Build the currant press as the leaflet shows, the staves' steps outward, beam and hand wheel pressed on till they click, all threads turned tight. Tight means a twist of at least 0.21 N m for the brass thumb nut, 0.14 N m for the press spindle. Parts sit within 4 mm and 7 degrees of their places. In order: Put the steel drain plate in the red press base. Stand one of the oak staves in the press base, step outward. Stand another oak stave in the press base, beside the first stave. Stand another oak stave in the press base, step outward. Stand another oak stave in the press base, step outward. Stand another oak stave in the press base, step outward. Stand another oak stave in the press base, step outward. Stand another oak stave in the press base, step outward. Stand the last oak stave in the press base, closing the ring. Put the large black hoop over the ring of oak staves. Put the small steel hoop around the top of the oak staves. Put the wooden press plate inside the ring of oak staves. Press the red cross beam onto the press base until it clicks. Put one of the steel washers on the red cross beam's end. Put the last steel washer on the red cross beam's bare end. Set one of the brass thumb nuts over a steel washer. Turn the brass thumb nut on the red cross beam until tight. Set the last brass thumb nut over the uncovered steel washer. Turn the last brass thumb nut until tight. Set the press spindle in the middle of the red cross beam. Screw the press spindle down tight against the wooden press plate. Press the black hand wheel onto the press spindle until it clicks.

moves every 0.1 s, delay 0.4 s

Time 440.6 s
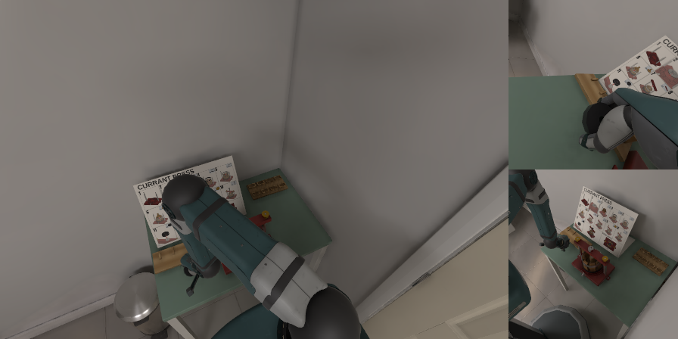C546 R438745344500600500424500565027t515525625i524567625m507566626e463603328

hold
hold
hold
hold
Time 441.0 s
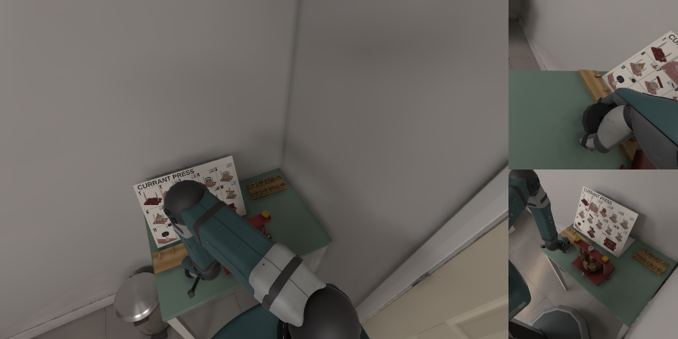C546 R438749344500600500424500565027t515525625i524567625m507566626e462608328

hold
Rt500501500
Rt500501500i500499500
Rt500498500i500502500m500502500
Rt500496500i500504500m500504500
Ri500504500m500504500
hold
Rm500502500
hold
Rt500499500i500502500m500503500
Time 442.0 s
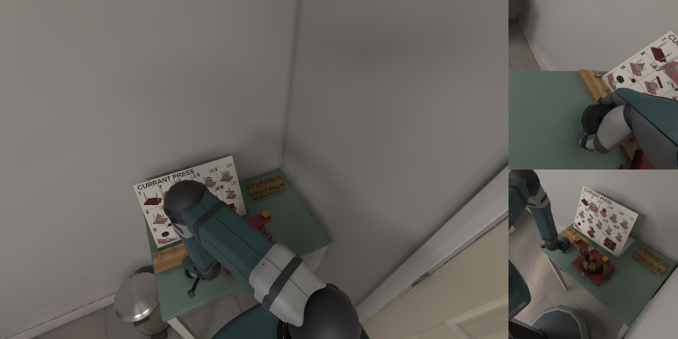C546 R438749344500600500424500565032t514522625i524570625m507569626e462608328

Rt501499500
hold
hold
Rt500498500i500502500m500502500
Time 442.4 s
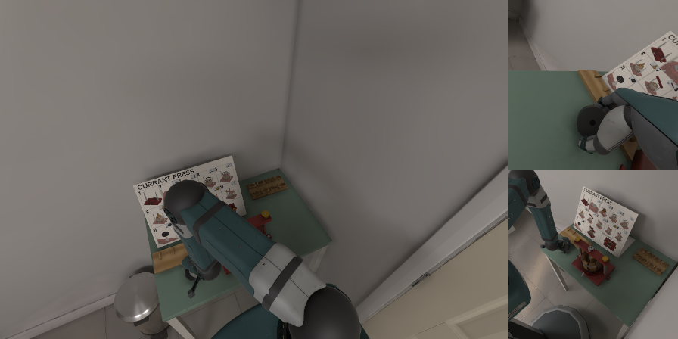C546 R438749344500600500424500565036t514521625i524571625m507571626e462608328

hold
hold
hold
Rt500498500i500502500m500502500
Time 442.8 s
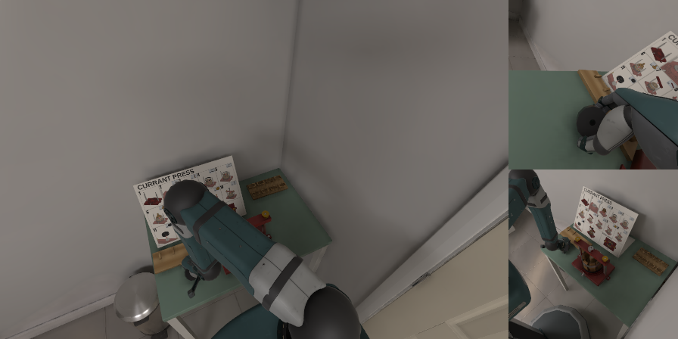C546 R438749344500600500424500565039t515520625i524573626m507574626e462608328

hold
hold
hold
Rt500497500i500503500m500502500
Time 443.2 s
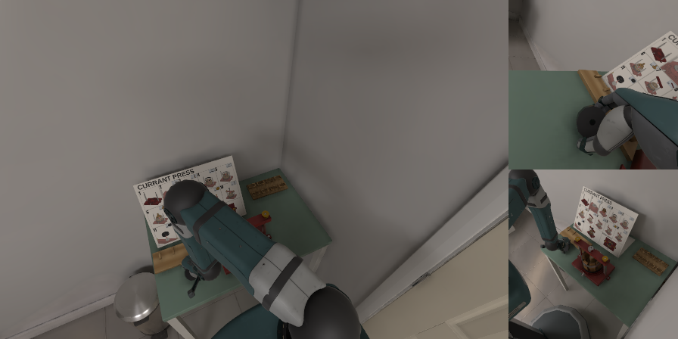C546 R438749344500600500424500565042t515518625i524575626m507575626e462608328

hold
hold
hold
hold
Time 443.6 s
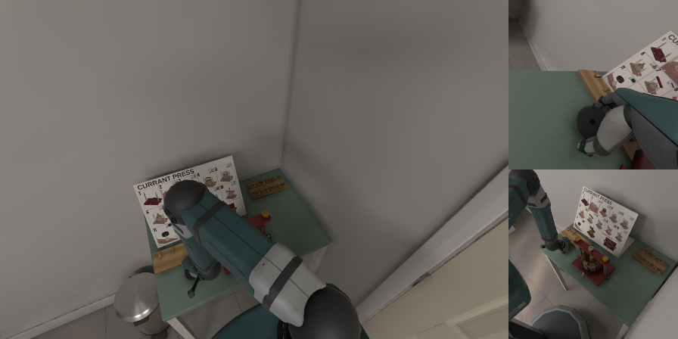C546 R438749344500600500424500565045t515517625i524577626m507577626e462608328

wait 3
R499500501t500498500i500502500m500503500
R498500501t500497500i500503500m500504500
R497500501
R496500501t501496500i500503500m500503500
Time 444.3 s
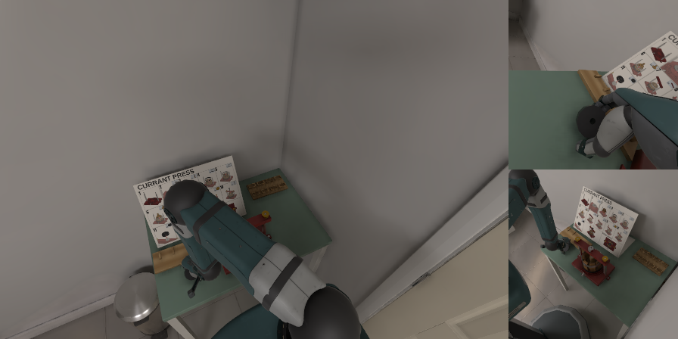C546 R438749344500600500424500565050t515514625i524580626m507579626e462608328

R496500502
R497500502t500497500i500503500m500503500
R497500501t500498500
R497500501t500497500i500504500m499504500
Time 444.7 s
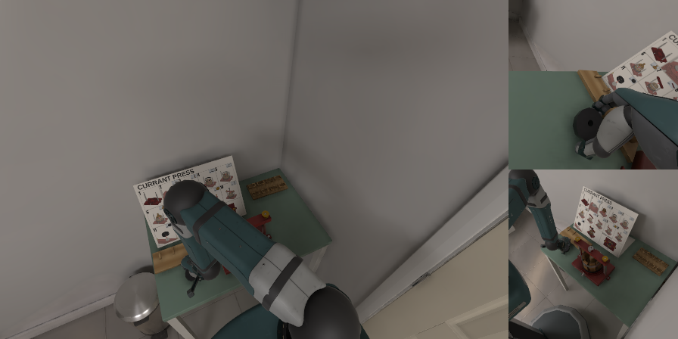C546 R438749344500600500424500565055t515512625i524582626m507582626e462608328

R497500501
R498500501500500500500
R498500501
hold
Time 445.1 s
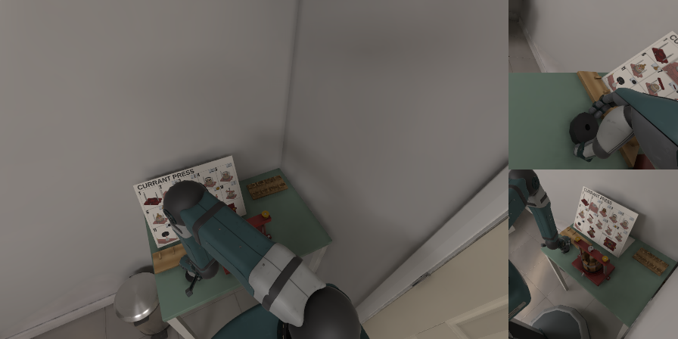C546 R436749345500600500424500565062t515508625i524585626m507585626e462608328

Rm501501500
hold
hold
R501500498
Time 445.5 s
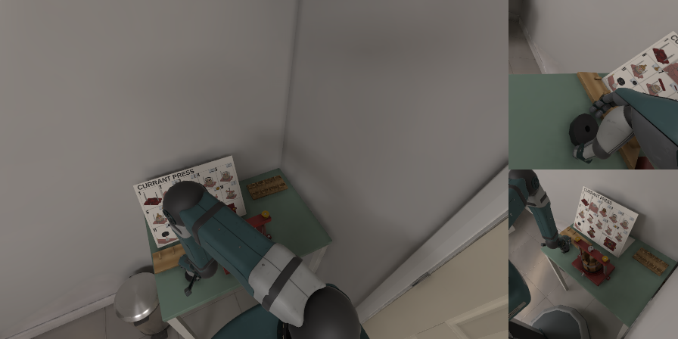C546 R435749345500600499424500565066t515506625i524588626m506587626e462608328

R502499496500499500500
R502499494
R502499495
R501500497
hold
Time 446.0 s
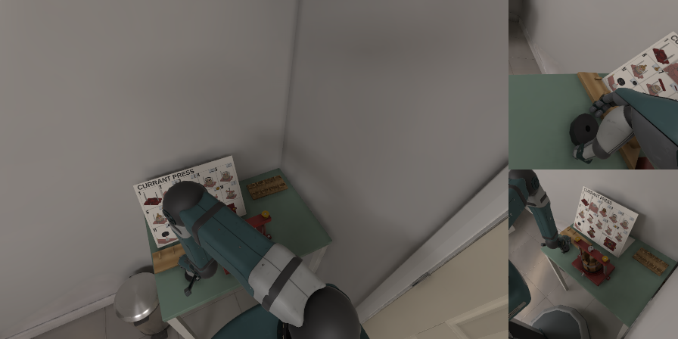C546 R435749345500600499424500565067t515506625i524588626m507588626e462608328

Rt500505500i500495500m499494500
Rt500511500i500489500m499488500
Rt500511500i500489500m500488500
Rt500510500i500488500m500487500
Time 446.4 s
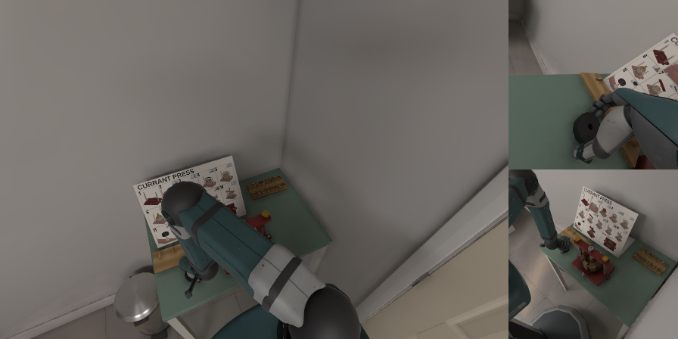C546 R436749343500600499423500564067t515506625i524588626m507588626e461608327

Rt500499500i499500500m500499500
Rt501511498i499496499m500495498
Rt502525495i498491498m500490496
Rt502533492i499486497m499485495
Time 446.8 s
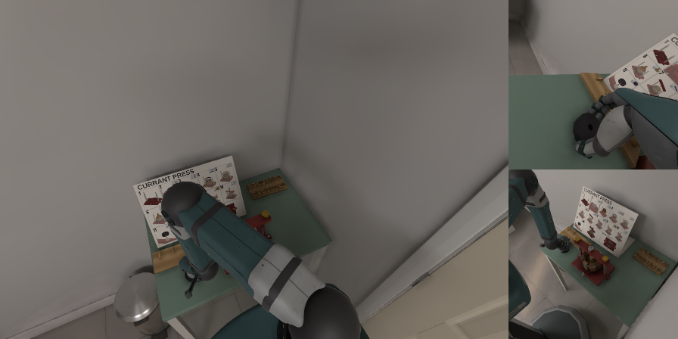C546 R436749343500600499423500564049t515514625i524578626m506578626e461608327

Ri499486497
Rt502533491i499482496m499481494
Rt502533491
Rm500482495
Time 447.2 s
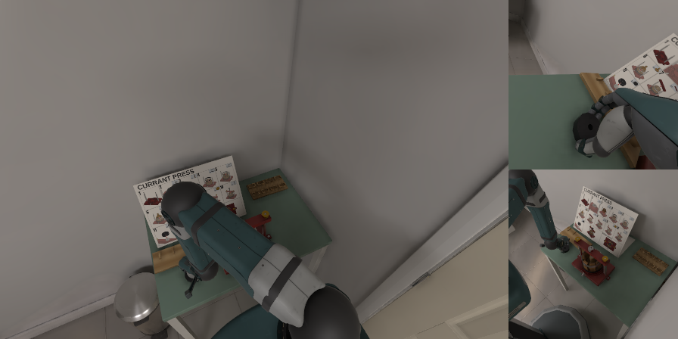C546 R436749343500600499423500564046t516516624i524577625m507577625e461608327

hold
R501497500
R501484500
R500469500
R500456500
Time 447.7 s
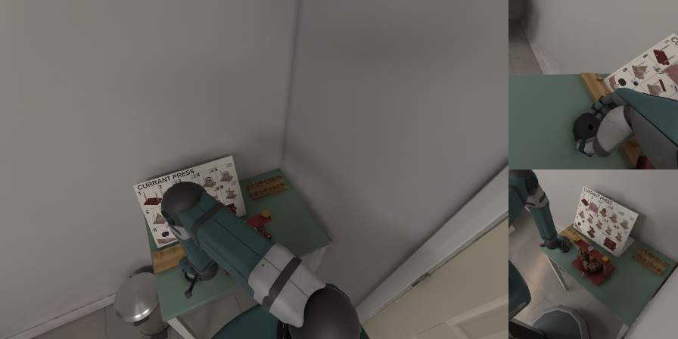C546 R436749343500600499423500564046t516516624i524576625m506577625e461608327

R500449499
R500445500
R500445500
R500445500
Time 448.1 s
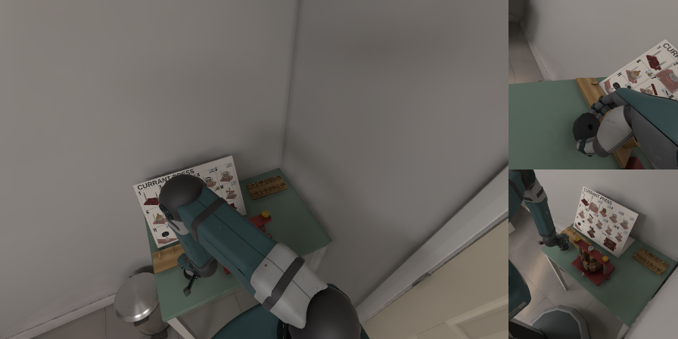C546 R436740343500600500423500564046t516516624i524576625m506577625e462601327

R502446500
R508448504500502500500
R516452509500504500500
R527463517500508500500
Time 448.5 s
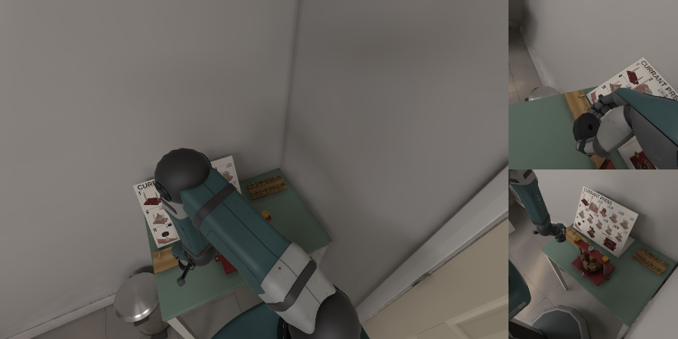C546 R436717343499600500423500564046t516516624i524576625m507577625e467580322

R537475523500511500500
R545487527499513499500
R547495528500514499500
R549499529500514500500
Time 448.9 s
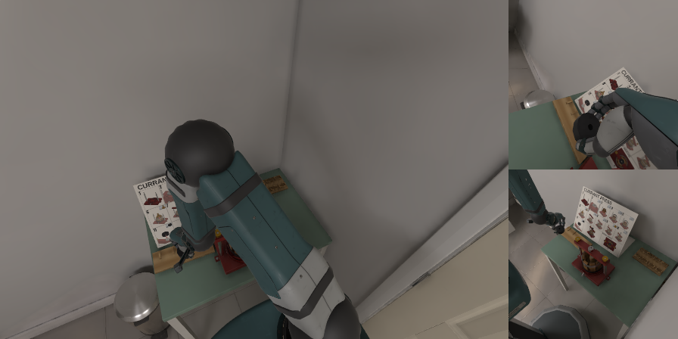C546 R440696346499600500426499567046t516516624i524576625m507577625e479560315

R549500529500515500500
R549501530500515500500
R549501529500514499500
R543501525500512499500
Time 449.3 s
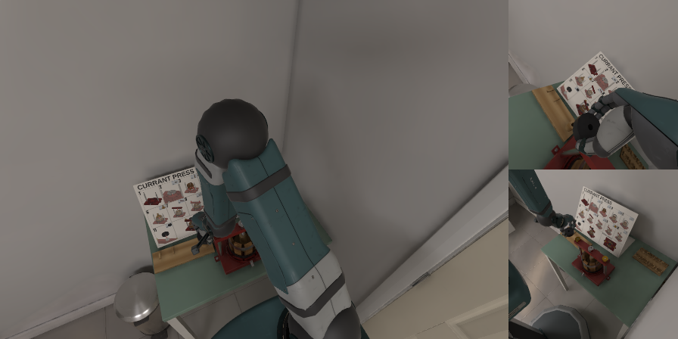C546 R458691356499600499440500580046t516516624i524576625m507577625e491553318

R535501520501510500500
R524502514501507500500
R515502509500504499500
R509503505500502499500
